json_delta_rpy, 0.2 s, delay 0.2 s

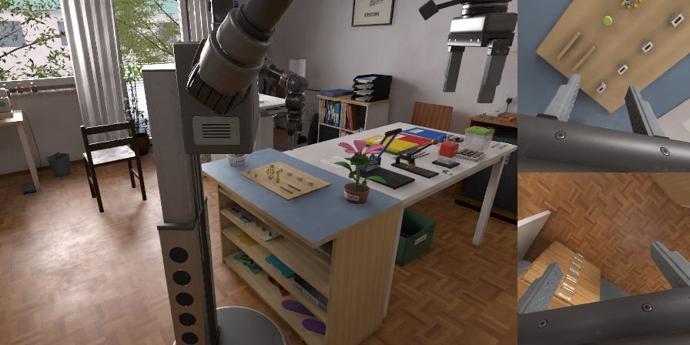R 531 -344 590, 0 0 -100, 0 100 0, 110. L 269 539 208, -3 1 -100, 34 94 -1, 57. Base. Camera 196 -957 681, -6 92 -38, 100 5 -2

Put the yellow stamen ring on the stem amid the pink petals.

{"left": {"position": {"x": -39.0, "y": 21.2, "z": -19.6}, "rotation": {"roll": -0.2, "pitch": -0.2, "yaw": 1.3}}}
